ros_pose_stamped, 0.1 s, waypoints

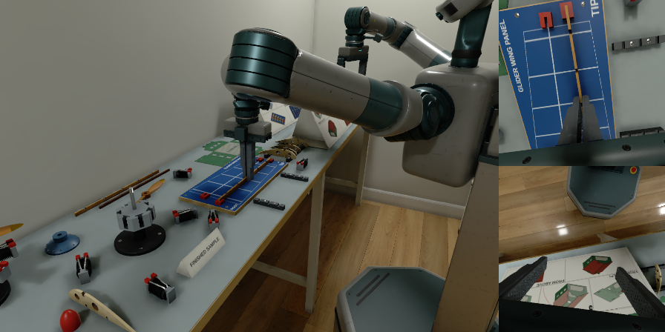R 443 -100 189, 0 0 -100, 0 100 0, 128. L 416 444 26, 0 1 -100, -94 -34 0, 4. Base. Camera -237 1002 433, 69 -60 -40, -66 -75 -2
right_pose: {position: {x: 0.4427, y: -0.1002, z: 0.1887}, orientation: {x: 0.000, y: -1.000, z: 0.001, w: 0.002}}
right_gripper: {position: 0.1280}
left_pose: {position: {x: 0.4159, y: 0.4438, z: 0.0256}, orientation: {x: -0.818, y: 0.575, z: 0.002, w: 0.003}}
left_gripper: {position: 0.0037}
base: {forward: 0.0000, left: 0.0000, turn_left: 0.000}

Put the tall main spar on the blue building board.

right_pose: {position: {x: 0.4431, y: -0.0998, z: 0.1884}, orientation: {x: 0.000, y: -1.000, z: 0.000, w: 0.001}}
left_pose: {position: {x: 0.4158, y: 0.4436, z: 0.0224}, orientation: {x: -0.818, y: 0.575, z: -0.002, w: 0.001}}
left_gripper: {position: 0.0000}
base: {forward: -0.0005, left: 0.0003, turn_left: 0.000}
